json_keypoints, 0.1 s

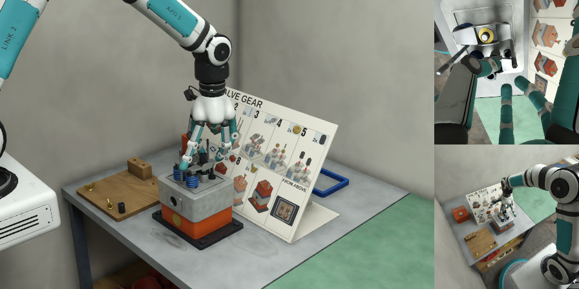R 584 -42 200, 0 0 -100, 51 -86 0, 28, tips 0 -26 149, 109 -35 132, 12 16 147, -12 16 147, -106 -35 136. Base. Camera -162 -920 755, 59 69 -42, 75 -66 -1
{"arm": {"points": [584.3, -41.6, 319.6, 571.5, -20.9, 199.7, 596.0, -62.6, 199.6], "thumb": [0.0, -26.1, 148.8], "index": [109.2, -35.2, 132.5], "middle": [12.1, 16.4, 147.2], "ring": [-11.9, 16.2, 146.8], "little": [-105.6, -34.6, 135.6]}, "base": [0.0, 0.0, 0.000]}

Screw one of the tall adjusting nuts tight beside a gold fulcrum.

{"arm": {"points": [587.9, -54.5, 319.5, 576.3, -35.4, 199.5, 599.0, -73.9, 199.5], "thumb": [0.0, -19.7, 146.9], "index": [108.6, -35.1, 132.6], "middle": [12.1, 16.5, 147.2], "ring": [-11.8, 15.9, 146.7], "little": [-108.1, -35.5, 133.4]}, "base": [0.1, -0.2, -0.001]}
